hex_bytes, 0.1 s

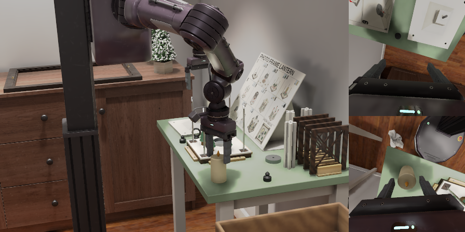R 110 600 1430, 0 100 0, -61 0 79, 64. L 93 546 2088, 0 100 0, -90 0 -43, 110. Base. Camera 682, -1 31 95, 100 4 0

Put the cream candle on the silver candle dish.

7F87F882E80080080069E800800800800800800000800800800
